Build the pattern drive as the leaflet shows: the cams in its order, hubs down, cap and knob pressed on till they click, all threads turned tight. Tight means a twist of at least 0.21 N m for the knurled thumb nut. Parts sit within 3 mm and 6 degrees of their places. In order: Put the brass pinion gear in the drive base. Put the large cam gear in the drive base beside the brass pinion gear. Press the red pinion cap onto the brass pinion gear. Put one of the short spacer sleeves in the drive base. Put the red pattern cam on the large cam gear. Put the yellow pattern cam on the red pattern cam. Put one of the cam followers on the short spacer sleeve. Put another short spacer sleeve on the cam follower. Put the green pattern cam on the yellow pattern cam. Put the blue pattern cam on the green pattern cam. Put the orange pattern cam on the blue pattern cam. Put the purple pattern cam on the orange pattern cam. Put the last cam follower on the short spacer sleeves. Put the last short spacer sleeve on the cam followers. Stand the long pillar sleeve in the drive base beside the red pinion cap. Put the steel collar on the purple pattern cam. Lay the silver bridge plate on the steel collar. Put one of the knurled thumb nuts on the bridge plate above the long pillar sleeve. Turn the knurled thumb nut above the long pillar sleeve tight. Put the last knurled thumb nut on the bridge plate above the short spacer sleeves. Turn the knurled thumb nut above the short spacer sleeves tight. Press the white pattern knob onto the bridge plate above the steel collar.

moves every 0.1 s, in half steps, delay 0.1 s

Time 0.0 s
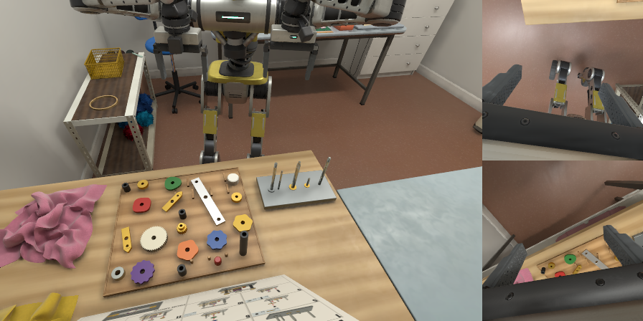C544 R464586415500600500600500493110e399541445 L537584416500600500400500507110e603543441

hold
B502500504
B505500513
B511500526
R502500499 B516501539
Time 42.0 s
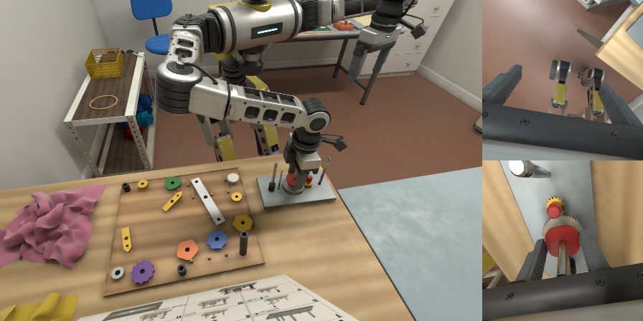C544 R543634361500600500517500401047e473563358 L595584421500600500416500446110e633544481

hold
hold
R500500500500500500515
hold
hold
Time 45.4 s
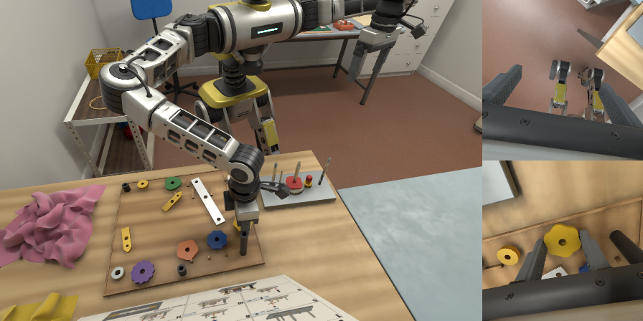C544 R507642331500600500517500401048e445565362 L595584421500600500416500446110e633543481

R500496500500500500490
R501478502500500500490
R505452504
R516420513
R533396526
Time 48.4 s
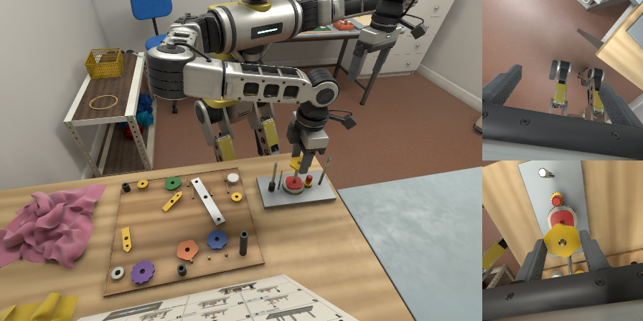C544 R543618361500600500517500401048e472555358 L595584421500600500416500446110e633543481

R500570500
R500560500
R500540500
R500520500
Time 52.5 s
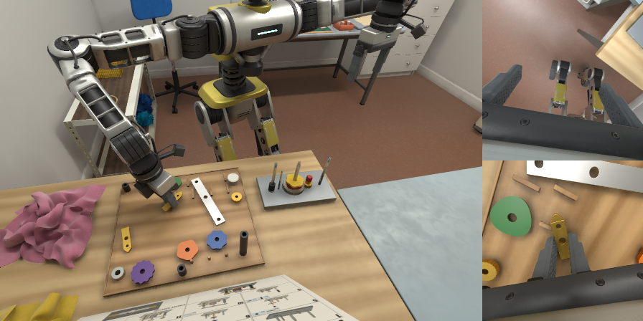C544 R459641346520598504577487437018e404564396 L595584421500600500416500446110e633544481

hold
R502496499
R508480501
R522460504500502500500
R554442511502510503500
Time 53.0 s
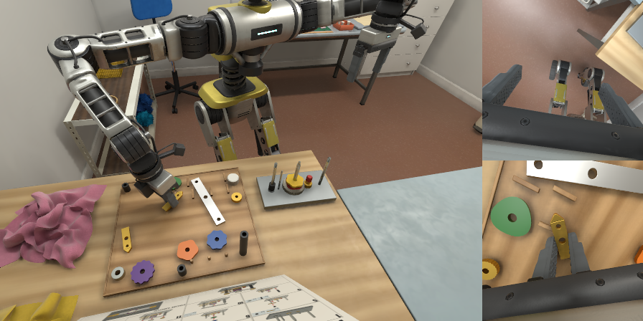C544 R459640346520598504576487437018e404564396 L595584421500600500416500446110e633544481

R585434516503520508500
R606434518504532512500
R612438519505544514500e559484421
R617444520503554515500e578472413 Le501494502
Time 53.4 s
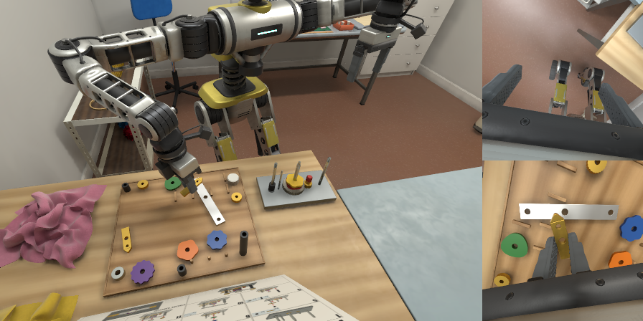C544 R479624350514599503564493423018e412563384 L595584421500600500416500446110e633543481

R618448521502558516500e597466412
R618450521502554516500e613464417
R621456522499548513500
R621464522499534508500
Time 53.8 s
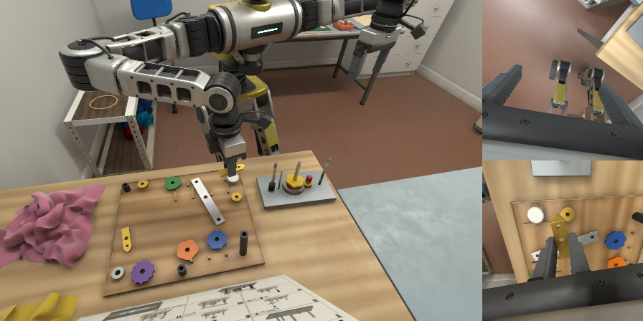C544 R505613354503600501529500404018e436555366 L595584421500600500416500446110e633543481

R613472520500520503500
R581494514
R546514509500502500500
R520514503
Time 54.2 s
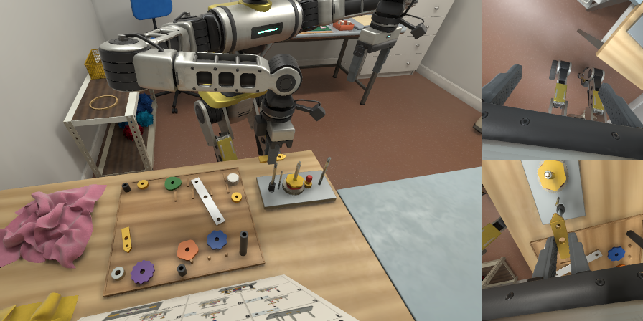C544 R525609358499600500516500401018e453552360 L595584421500600500416500446110e633543481

hold
hold
hold
hold
R500504500
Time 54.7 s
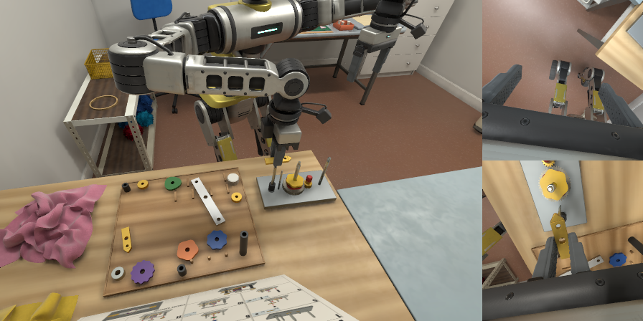C544 R527611358500600500516500401018e455553360 L595584421500600500416500446110e633543481

R500506500
R500510500
R500514500
R500510500
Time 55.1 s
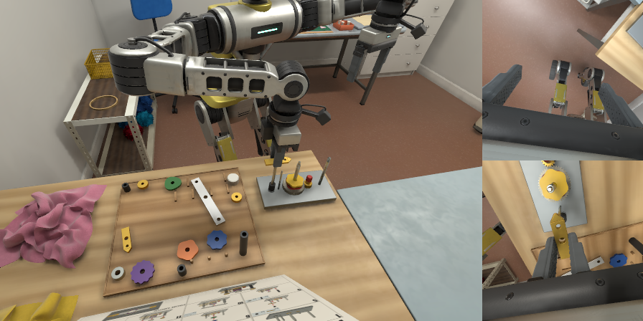C544 R527612358500600500516500401018e455553360 L595584421500600500416500446110e633543481

hold
hold
R500520500
R500546500
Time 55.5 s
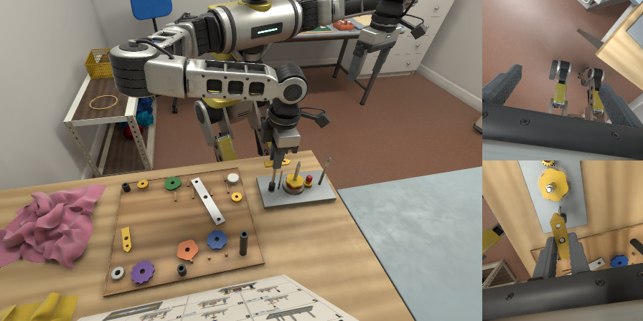C544 R527613358500600500516500401018e455554360 L595584421500600500416500446110e633543481

R500570500e500522497
R500578500
R500566500
R500546500
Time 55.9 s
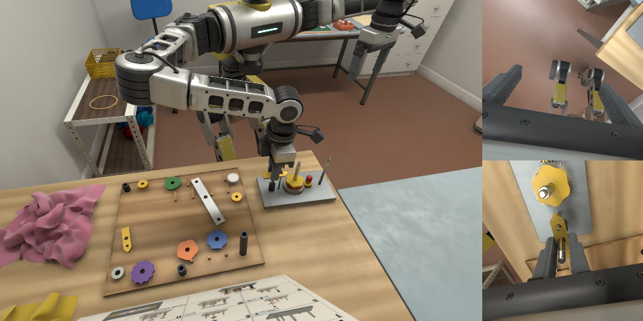C544 R527629358499600500516500401018e457560359 L595584421500600500416500446110e633543481

R500522500
hold
hold
R500500500500500500513
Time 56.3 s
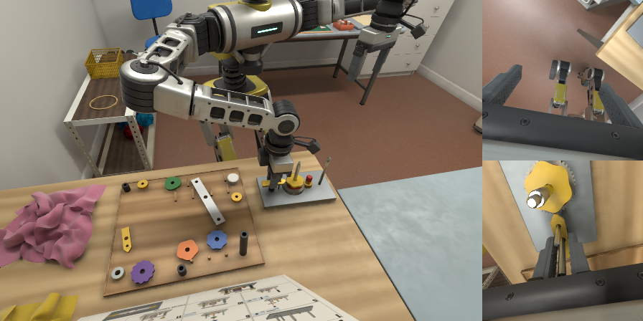C544 R527633358500600500516500401018e457562359 L595584421500600500416500446110e633543481

hold
hold
hold
R493492500
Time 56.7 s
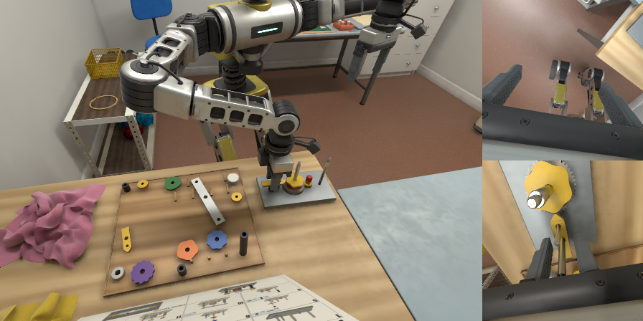C544 R527633358500600500516500401031e457562359 L595584421500600500416500446110e633543481

R483476500
R456466500
R417468500
R387474500
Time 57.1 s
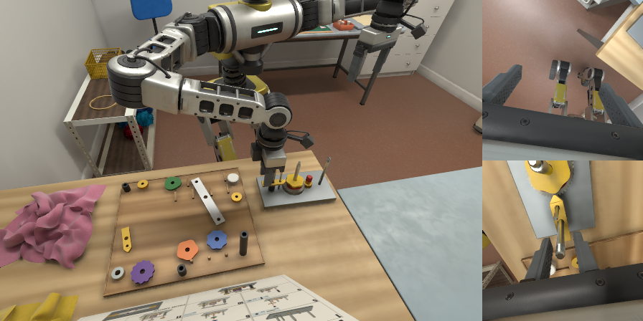C544 R520628358500600500516500401031e451560360 L595584421500600500416500446110e633543481

R374480499
R371486498
R370492500
R367496499501500502497
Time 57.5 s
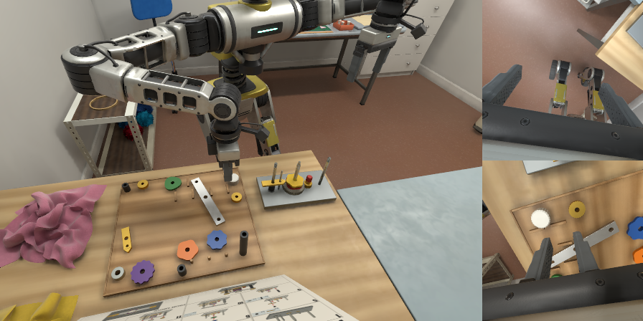C544 R489624358500600500516500401031e419561377 L595584421500600500416500446110e633543481

R367498499
R368502501e422522612
R370504500e436526610
R370506500
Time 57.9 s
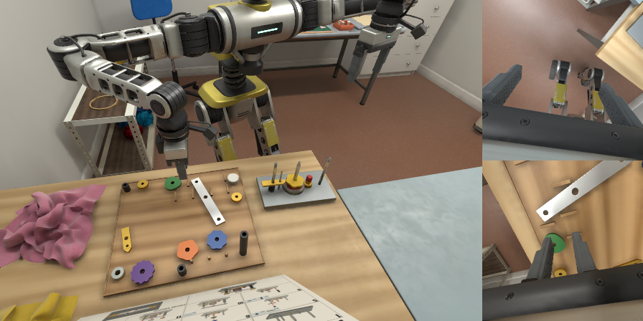C544 R463624358500600500516500401028e405564394 L595584421500600500416500445110e633543481

R368510498
R371518498
R380524500e483512576
R404530500
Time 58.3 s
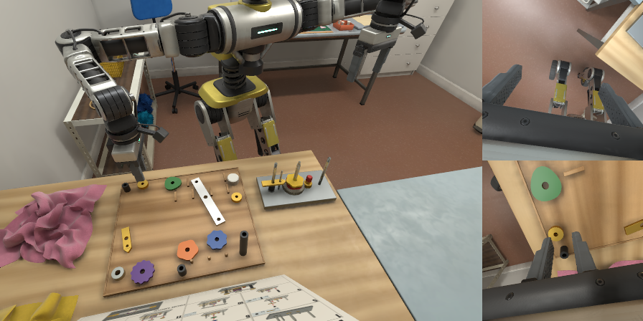C544 R435627358500600500516500401028e396567416 L595584421500600500416500446110e633543481

R441536500
R473530500
R492514499
hold
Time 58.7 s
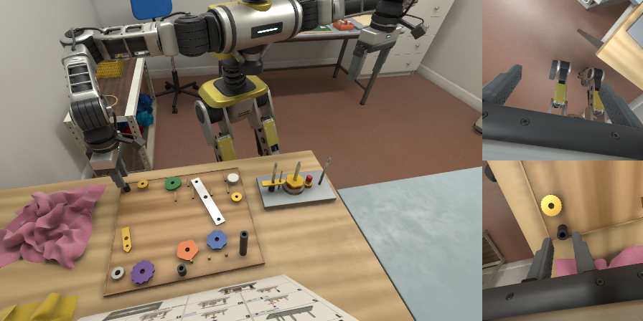C544 R424633358500600500516500401028e395568423 L595584421500600500416500446110e633543481

hold
R500510500
R500522500
R500528500
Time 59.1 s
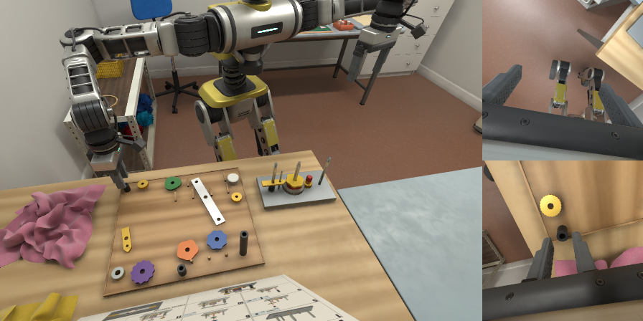C544 R424635358500600500516500401028e395568423 L595584421500600500416500446110e633543481

R500526500
R500520500499500498500
R500514500e502510499
R500508500e502510499
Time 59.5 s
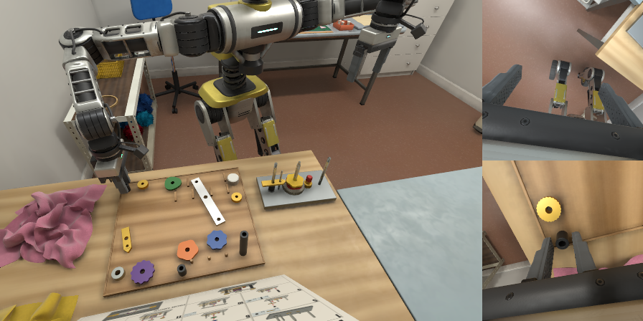C544 R424640358500600500516500401028e395568422 L595584421500600500416500446110e633543481

R500502500500500500472e500502500
hold
hold
hold
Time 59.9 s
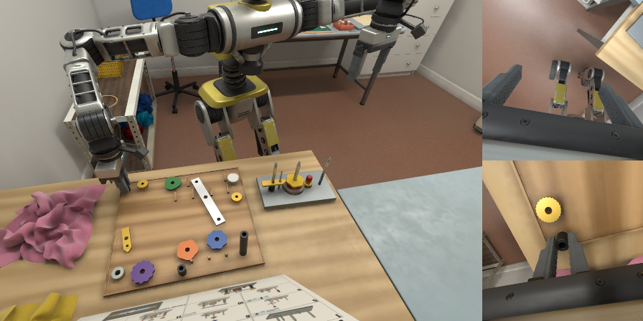C544 R424640358500600500516500401017e395569422 L595584421500600500416500446110e633543481

R503496500
R510480500
R522460499
R554442501
R592434501e507496458
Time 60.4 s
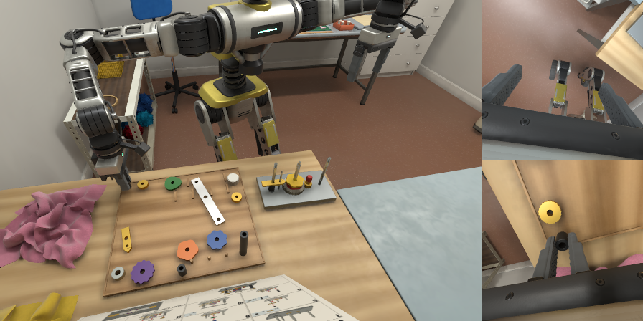C544 R428634358500600500516500401017e395568421 L595584421500600500416500446110e633543481

R613438500e514500436
R623446501
R628452500
R630458500
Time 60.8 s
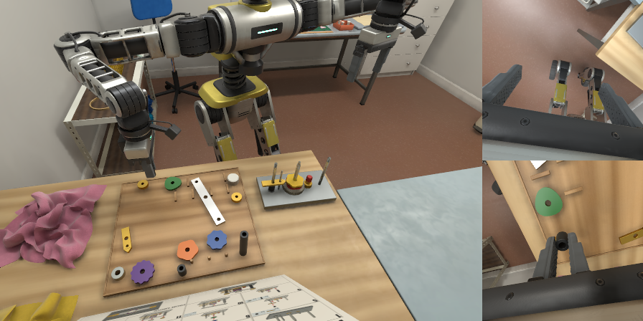C544 R449622358500600499516499401017e398567409 L595584421500600500416500446110e633543481

R633462501
R632464502
R633466501
R635470500e602462405
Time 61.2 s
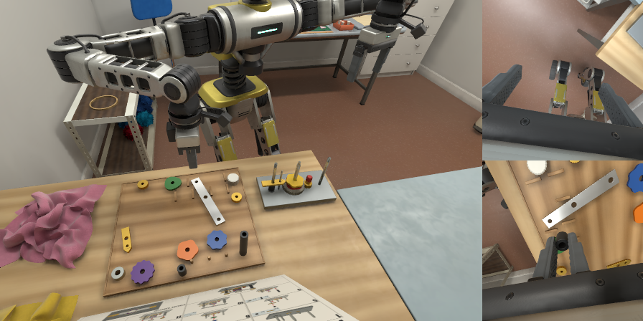C544 R482613358499600500516500401017e417560379 L595584421500600500416500446110e633543481

R635474500e613458417
R634474498
R630480500
R622490502
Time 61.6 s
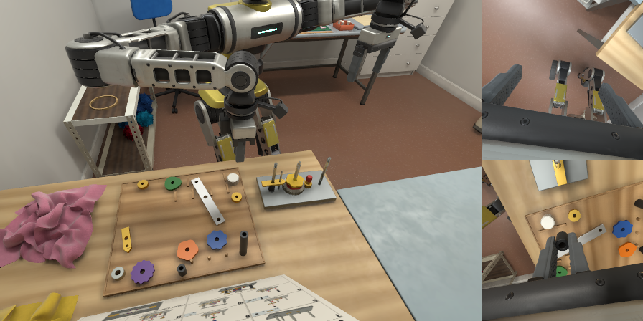C544 R507607358499600500516500401017e436553366 L595584421500600500416500446110e633543481

R589506501
R550518498
R518516497
hold
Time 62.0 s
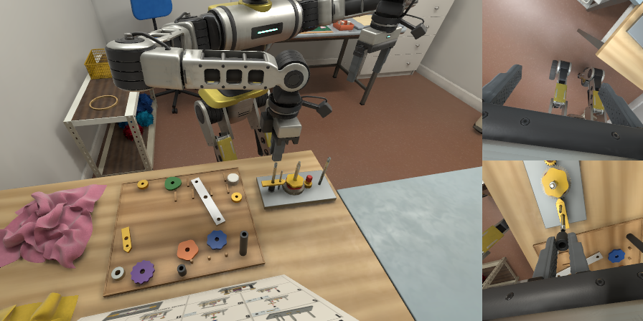C544 R527608358500600500516500401017e455552360 L595584421500600500416500446110e633543481

hold
R500500500
R500502500
R500504500
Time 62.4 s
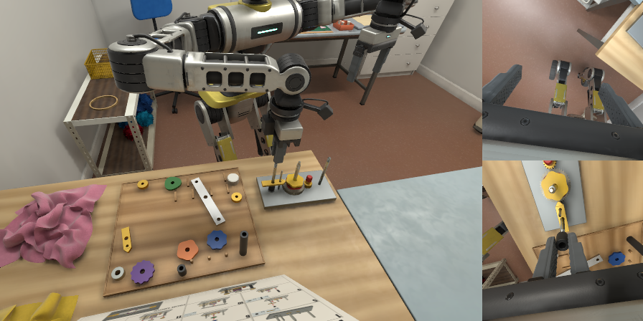C544 R528609358500600500516500401017e455552360 L595584421500600500416500446110e633543481

R499506498
R499510498
R500514500
R498510501
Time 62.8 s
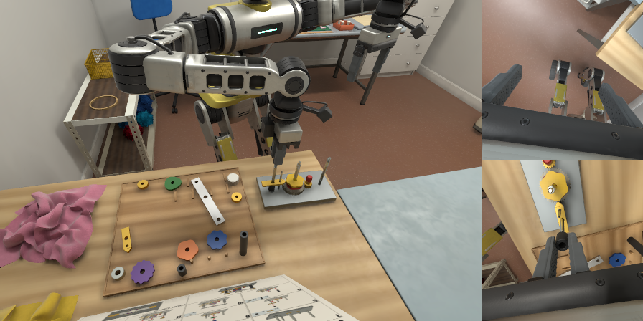C544 R527610358500600500516500401017e455553360 L595584421500600500416500446110e633543481

hold
R500500500
hold
R502504499
R500520500
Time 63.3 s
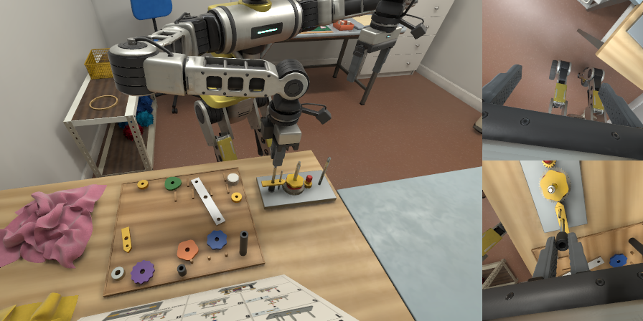C544 R527611358500600500516500401017e455553360 L595584421500600500416500446110e633543481

R500540500
R500560500
R500572500e508526497
R500562500e506516498
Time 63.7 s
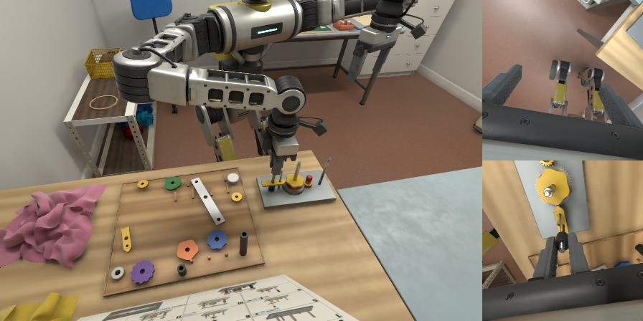C544 R527622358500600500516500401017e456557359 L595584421500600500416500446110e633543481

R500542500e502514499
R500520500
R500506500
hold
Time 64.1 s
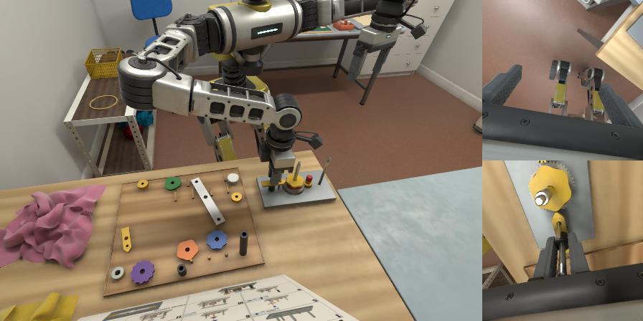C544 R527629358500600500516500401017e457560359 L595584421500600500416500446110e633543481

hold
R500500500500500500513
hold
hold
hold
